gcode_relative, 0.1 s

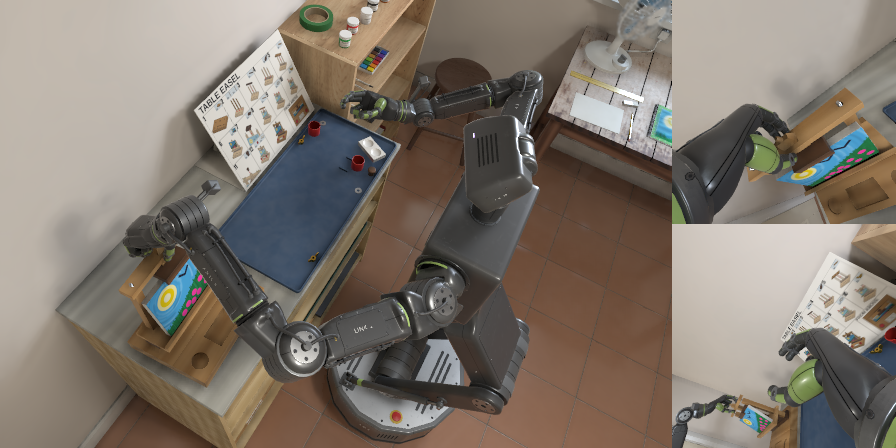R 445 -229 290, 26 94 23, 97 -25 -6, 51, tips 15 14 124, 23 79 125, 6 79 125, -10 40 66, -21 39 60. L 570 410 336, -4 10 -99, -100 -4 3, 27, tips 16 -28 126, 23 -70 125, 3 -70 126, -10 -40 66, -21 -39 59. Base. Camera 80 718 1276, 19 -51 -84, -87 -49 10

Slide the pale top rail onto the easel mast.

T2 G91 G1 X0.3 Y0.0 Z-1.2 A0.0 B0.0 C0.0 S12.2
